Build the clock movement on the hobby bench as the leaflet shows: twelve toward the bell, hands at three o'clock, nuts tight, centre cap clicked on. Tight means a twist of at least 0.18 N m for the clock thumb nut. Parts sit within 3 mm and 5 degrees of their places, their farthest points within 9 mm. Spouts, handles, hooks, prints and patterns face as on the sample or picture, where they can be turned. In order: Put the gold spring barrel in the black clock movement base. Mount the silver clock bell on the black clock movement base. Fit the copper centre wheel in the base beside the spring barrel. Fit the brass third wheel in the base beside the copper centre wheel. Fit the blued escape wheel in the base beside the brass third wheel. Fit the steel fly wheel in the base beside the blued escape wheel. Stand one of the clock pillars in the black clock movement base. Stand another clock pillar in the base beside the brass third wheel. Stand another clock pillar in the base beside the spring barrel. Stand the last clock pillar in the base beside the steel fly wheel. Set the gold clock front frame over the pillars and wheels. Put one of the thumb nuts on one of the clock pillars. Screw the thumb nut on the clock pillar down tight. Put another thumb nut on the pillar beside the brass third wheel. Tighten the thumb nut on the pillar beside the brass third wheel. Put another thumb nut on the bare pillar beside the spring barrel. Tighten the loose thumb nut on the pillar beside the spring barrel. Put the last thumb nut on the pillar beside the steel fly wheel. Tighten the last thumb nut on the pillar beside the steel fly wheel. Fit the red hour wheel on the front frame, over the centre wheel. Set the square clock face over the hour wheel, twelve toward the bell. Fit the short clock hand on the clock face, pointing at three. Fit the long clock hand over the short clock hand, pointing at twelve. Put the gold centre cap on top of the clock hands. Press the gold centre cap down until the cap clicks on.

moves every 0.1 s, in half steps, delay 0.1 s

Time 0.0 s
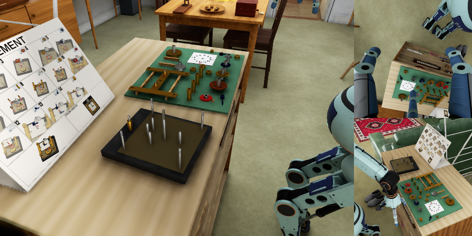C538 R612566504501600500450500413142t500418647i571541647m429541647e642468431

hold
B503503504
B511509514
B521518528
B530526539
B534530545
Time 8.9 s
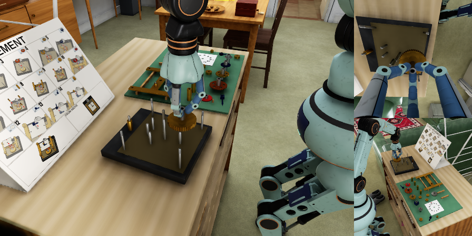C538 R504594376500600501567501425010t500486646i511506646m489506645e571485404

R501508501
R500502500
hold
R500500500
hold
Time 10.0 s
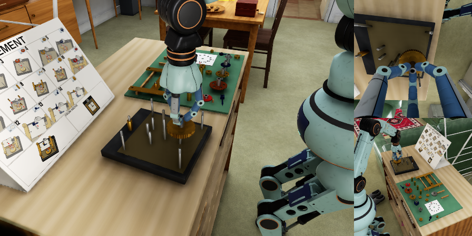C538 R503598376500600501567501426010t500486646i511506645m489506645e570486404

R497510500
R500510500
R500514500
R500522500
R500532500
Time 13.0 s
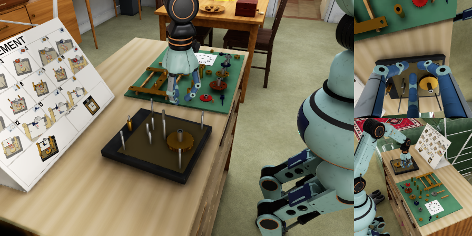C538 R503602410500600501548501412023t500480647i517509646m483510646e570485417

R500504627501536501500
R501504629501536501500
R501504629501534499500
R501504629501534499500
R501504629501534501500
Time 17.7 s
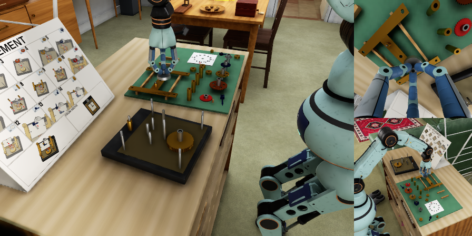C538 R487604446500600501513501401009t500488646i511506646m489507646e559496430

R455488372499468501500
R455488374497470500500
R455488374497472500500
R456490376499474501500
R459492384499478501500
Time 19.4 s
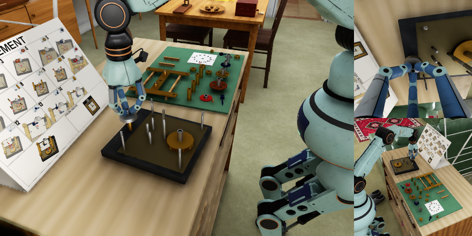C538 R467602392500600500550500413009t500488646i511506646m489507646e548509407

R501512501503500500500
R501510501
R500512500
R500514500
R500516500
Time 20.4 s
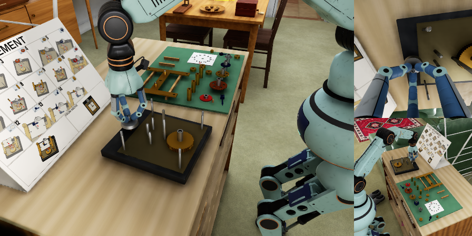C538 R468608392499600502550502414009t500489646i510507646m489507646e547511406

Rt500503499i495498498m505498498
Rt500501500i499500500m501500500
Rt500498500i502501500m498501500
Rt500496500i504502500m496502500
Rt500495500i504502500m496502500
hold
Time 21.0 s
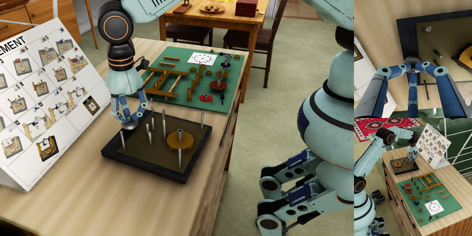C538 R468608392499600502550502414016t500485646i513508646m486508646e547511406

Ri503502500m497502500
hold
R500492500i502502500
R500476500
R512462510500504500500t500499500i501500501
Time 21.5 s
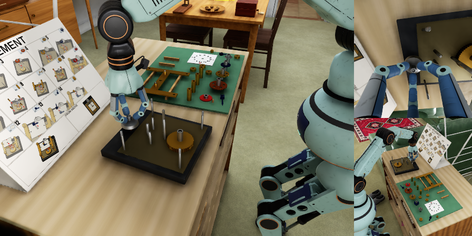C538 R468605392499600502550502414022t500483646i516510646m483510646e547510407

R535456528500508500500t500498500m500500501
R560462551500512500500
R580478570500518500500
R591494582499524499500i501500500
R598502586499526499500
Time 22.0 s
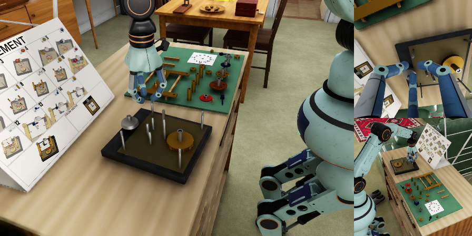C538 R482598404498600502540502408023t500481646i517510646m483510647e557497412

R600506587499528499500
R600506587500530497500
R600508587500530497500
R601508589501530499500
R600506587501530499500
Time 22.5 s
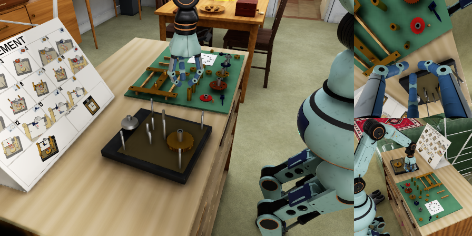C538 R512600430499600500511501401024t500481646i517510646m483510647e578480424

R600506587500528497500
R594508582500522497500
R583510573501518499500
R561512555501512499500
R535516533501506499500
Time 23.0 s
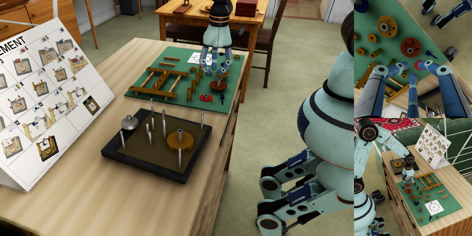C538 R534602449499600500492500400024t500481646i517510646m483510647e588475429

R515516516
R507510507
R503504503
R501502501
R500500500500502500500
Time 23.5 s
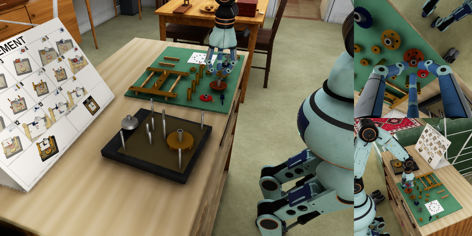C538 R538605453500600500491500400024t500481646i517510646m483510647e589476431

hold
R500500500500500500500
R500506500
R500516500
R499528499499500499500
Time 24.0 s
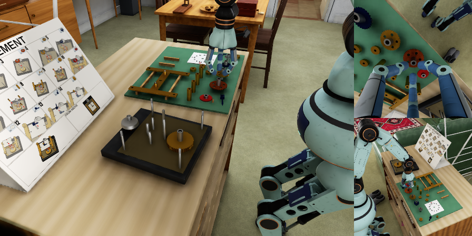C538 R538607453500600500490500401024t500481646i517510646m483510647e588476431

R500536497
R501534499
R503524500
R500514500
hold
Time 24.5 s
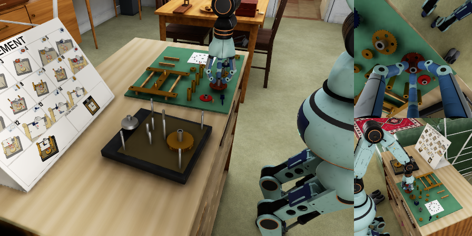C538 R538614452501600500490500401024t500481646i517510646m483510647e582479433

hold
hold
Rt500504500i496498500m504498500
hold
Rt500504500i496498500m504497500
Rt500504500i496497500m504498500
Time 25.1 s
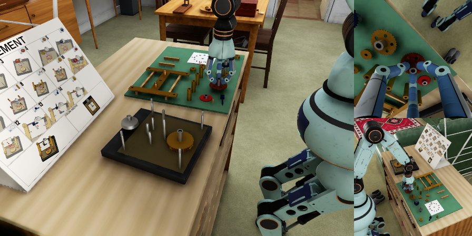C538 R538614452500600500490500401017t500484646i515509647m486508647e582479433

Rt500502499i496498498m504498498
Rt500505498i492495496m508496496
R500498500m508495496
R500488500t500506497
R499474499
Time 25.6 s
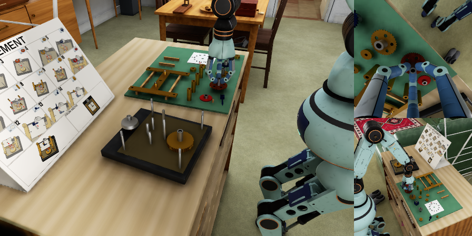C538 R538613452500600500490500401011t500486646i512507646m489506646e583479433

R490460484501494499500
R478450465500486500500i493496496m507496496
R461450438499474499500t500506497i491495495m508495495
R446456417499464499500t500507497i490495495m509495495
R436460401500456500500
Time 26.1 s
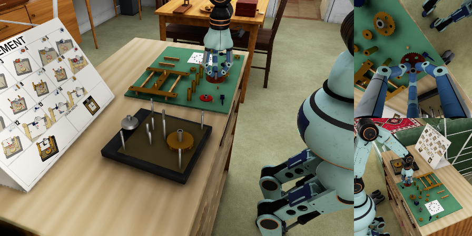C538 R532602443501600500504500400011t500486646i512507646m489506646e588476428

R433462395499450501500
R435464394499444501500
R433464395499442501500
R433464395497442500500
R432464394497442500500
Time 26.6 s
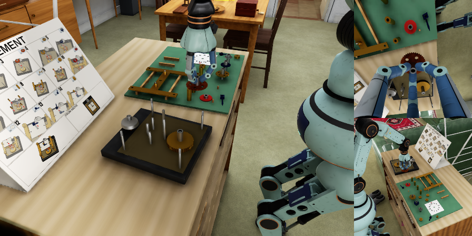C538 R512591412501600501556500417011t500486646i512507646m489506646e582478418

R433464395499446501500
R435464396499450501500
R440468405499460501500
R448478419499470501500
R465492445499482501500
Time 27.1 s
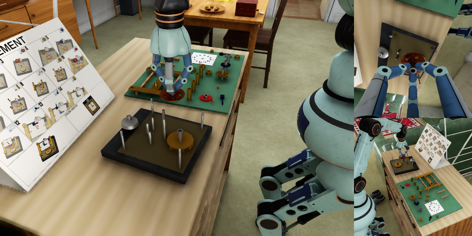C538 R495582385500600501585500447011t500486646i512507646m489506646e571485408

R481504471499492501500
R493506487
R497504494499498501500t500508497i491494495
R499502499
hold
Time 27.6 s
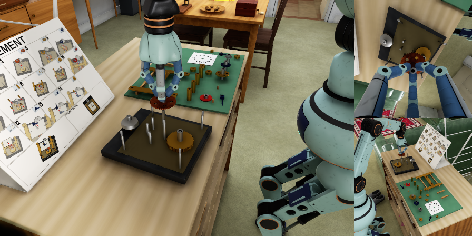C538 R492583381500600501587500451011t500487646i512507646m489506646e569487406

hold
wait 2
R500506497501502501500
R500512497504502504500
R500512497503502503500
R500510500
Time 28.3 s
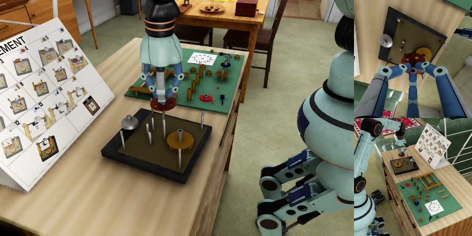C538 R492585381498600502587503450011t500487646i512507646m489506646e568487405

R500512500
R500516500
R500528500
R501538501
R500544500
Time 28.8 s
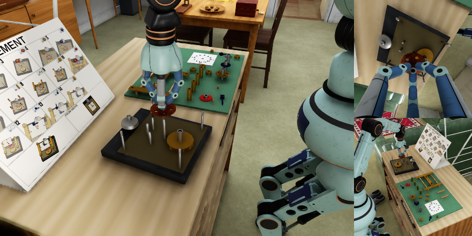C538 R492591381498600502586503450011t500487646i512507646m489506646e566489405

R500546500
R500548500
R500544500
R501544501
R500540500501500501500
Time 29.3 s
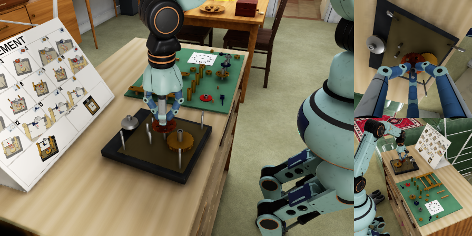C538 R492603381498600502587503450011t500487646i512507646m489506646e562493403

R500532500
R500520500
R500508500
hold
hold
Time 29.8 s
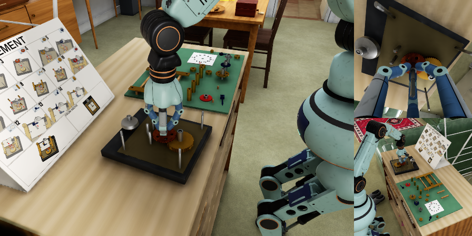C538 R492609381498600503587503450011t500487646i512507646m489506646e560495403

Rt500504498i495497498m504498498
Rt500499500i499500500m501500500
Rt500498500i502501500m498501500
R500502500t500496500i504502500m497502500
Rt500496500m496502500
hold
Rt500498500m497502500
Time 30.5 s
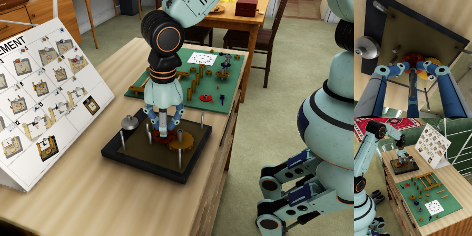C538 R492609381498600503587503450019t500482646i516509646m485508646e560495403

Ri501501500
R500490500t500499500i501501500
R500474500
R501452501500504500500
R503430506500506500500
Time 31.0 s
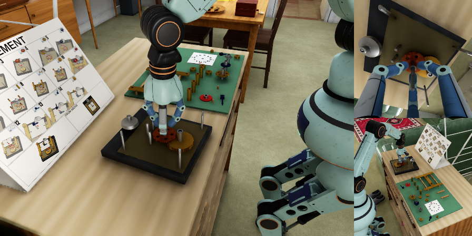C538 R492604381498600503586503449023t500480647i517510646m483510646e562493403

R507420513499508499500
R512418522499512499500
R519424534500512500500
R527434546500512500500
R537448565499516499500
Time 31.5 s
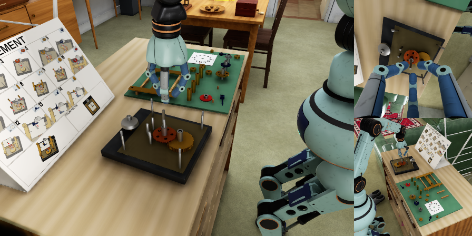C538 R496585387498600502581503442024t500480647i517510646m483510646e571485408

R546464583499518499500
R554482598500520500500
R560500606501524499500
R561516610500526497500
R562528612500528497500
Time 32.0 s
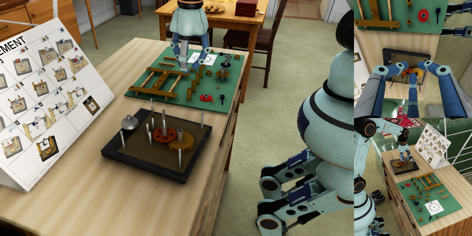C538 R512580415498600501566502425024t500480647i517510646m483510646e588475419

R562536612501528499500
R561540608500526500500
R561544608500524500500
R559544609501524499500
R559544609501524499500
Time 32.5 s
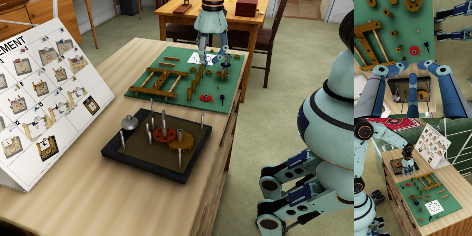C538 R528591444499600500546501411024t500480647i517510646m483510646e594473426

R561544610501522499500
R557542603501516499500
R550540590501514499500
R537534565501510499500
R522530537
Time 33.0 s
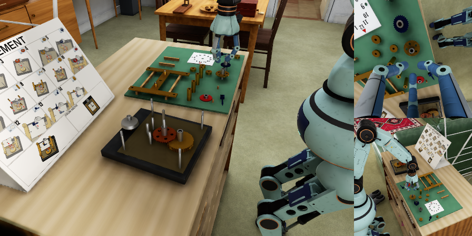C538 R543601469500600499532499405024t500480647i517510646m483510646e591475435

R508522517501502499500
R504512507
R501506504
hold
hold
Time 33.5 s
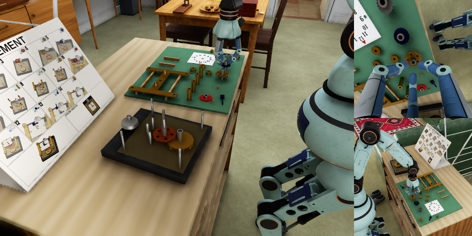C538 R544605472500600500531500405024t500480647i517510646m483510646e589477437

hold
R499510499
R501522499
R501532499501500499500
R500536500
R500530500
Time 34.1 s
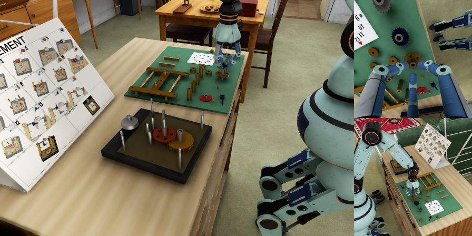C538 R544610471501600500531500405024t500480647i517510646m483510646e585479440

R500520500
hold
R500502500
hold
hold
Rt500505500i496498500m504498500
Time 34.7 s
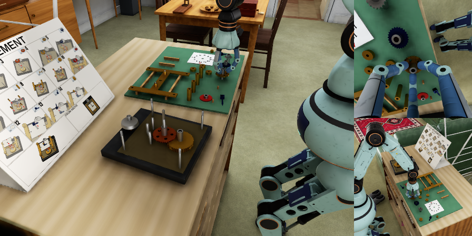C538 R544614471501600500531500405024t500480647i517510646m483510646e584480441

hold
Rt500505500i496498500
Rt500504500i496498500m504498500
Rt500503499i496498499m503498499
Rt500506497i493495496m507496496
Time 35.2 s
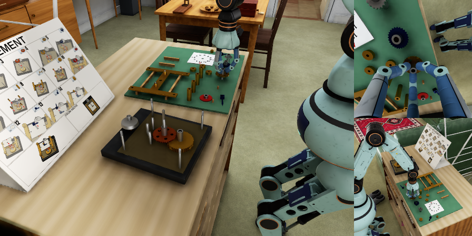C538 R544614471501600500531500405014t500486647i513508647m487508647e584480441

R500494500i493495496m507496496
R500482500t500506497i492495496m508495496
R495468491500498500500
R485458476500492500500
R469456453500486500500t500507497i491496496m509495496
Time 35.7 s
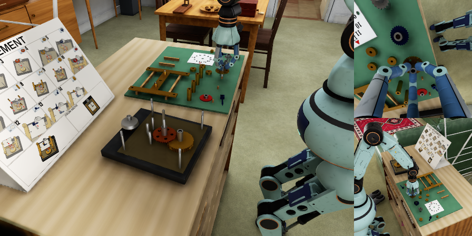C538 R543609470501600501533500405011t500487646i512507646m488507646e586479439

R451460425499480499500t500508497i490495495m510495495
R440468405499474499500t500508496i490495494m511494494
R435472396499468501500i490494494
R433474395499464501500
R432474394497462500500
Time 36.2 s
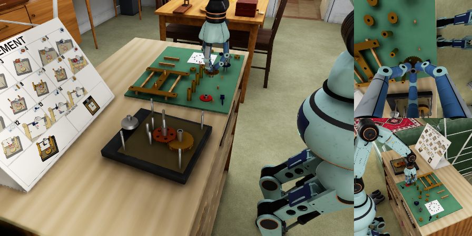C538 R527598445501600501557501418010t500488646i511506646m488507646e587476428

R431476392497458500500
R431476392497456500500
R431474392499456501500
R431474392499458501500
R432476394497458500500
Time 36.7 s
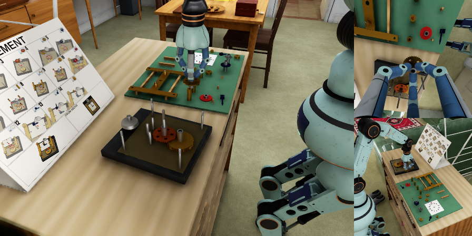C538 R510592419501600501582500443010t500488646i511506646m488507646e581478421

R433476395497458500500i490496495m511493494
R432478394499460501500
R433484395499464501500
R440494405499470501500
R450506421499478501500
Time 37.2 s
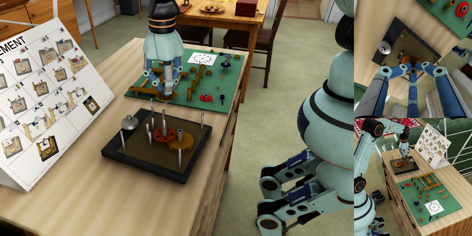C538 R490587388501600501598500478011t500488646i511507646m488507646e566488408

R460520441499484501500
R470536454497486500500
R480540470499490501500
R490536484499494501500
R499526496499496501500
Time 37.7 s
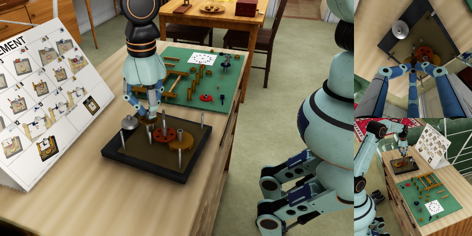C538 R483594377501600501599500489011t500488646i511507646m488507646e559496402

R500514500
R500506503
hold
R500502500
hold
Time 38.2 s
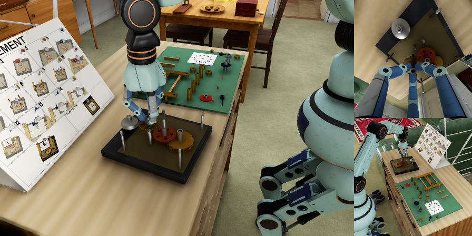C538 R483597377500600500600500491011t500488646i511507646m488507646e558498402

hold
R500504500499498499500
R499510501
R499514501499498499500
R500512500
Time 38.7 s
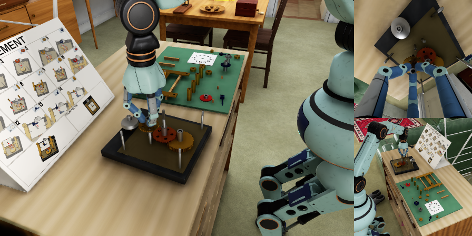C538 R483599377501600499600499492011t500488646i511507646m488507646e557499402

R500514500
R500520500
R501532501
R501538501
R500532500
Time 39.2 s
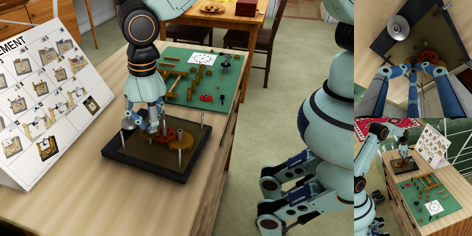C538 R483606377501600499600499492011t500488646i511507646m488507646e554501401

R500520500
R500510500
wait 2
Rt500503499i495498498m506497497
Rt500501500i499500500m501500500
Rt500498500i502501500m498501500
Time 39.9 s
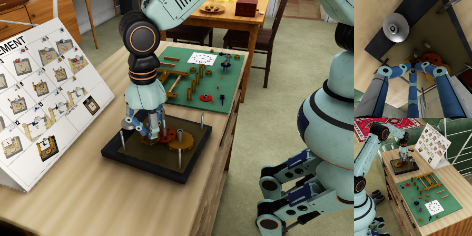C538 R483609377501600499600499492012t500487646i512507646m487507646e554503401

R500502500t500496500i504502500m496502500
Rt500496500
Rt500497500i503502500
Rt500497500i502501500
Ri502501500m499501500
R500492500
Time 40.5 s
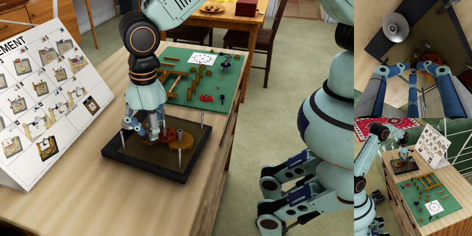C538 R483609377501600499600499492021t500482646i516509646m484509646e553503401

R500476500500502500500
R503454503500506500500
R508436512500512500500
R516428529500518500500
R526436545500520500500
